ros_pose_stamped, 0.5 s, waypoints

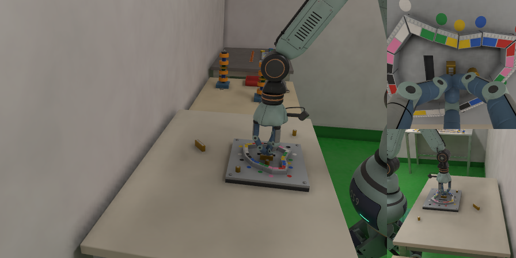R 309 -89 52, -1 0 -100, 71 71 0, 0, tips 0 -6 147, 6 4 146, -5 4 147. Base. Camera 573 731 484, -5 -91 -40, -100 5 0
pose: {position: {x: 0.3094, y: -0.0888, z: 0.0517}, orientation: {x: -0.382, y: -0.924, z: 0.000, w: 0.004}}
gripper: {position: 0.0000}
thumb: {thumb_x: 0.0000, thumb_y: -0.0057, thumb_z: 0.1465}
index: {index_x: 0.0064, index_y: 0.0036, index_z: 0.1461}
middle: {middle_x: -0.0050, middle_y: 0.0037, middle_z: 0.1470}
base: {forward: 0.0000, left: 0.0000, turn_left: 0.000}

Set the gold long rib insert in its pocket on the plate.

pose: {position: {x: 0.3763, y: -0.1320, z: 0.0652}, orientation: {x: -0.450, y: -0.893, z: 0.000, w: 0.005}}
thumb: {thumb_x: 0.0000, thumb_y: -0.0061, thumb_z: 0.1435}
index: {index_x: 0.0044, index_y: 0.0026, index_z: 0.1421}
middle: {middle_x: -0.0024, middle_y: 0.0014, middle_z: 0.1420}
base: {forward: -0.0007, left: 0.0000, turn_left: 0.000}
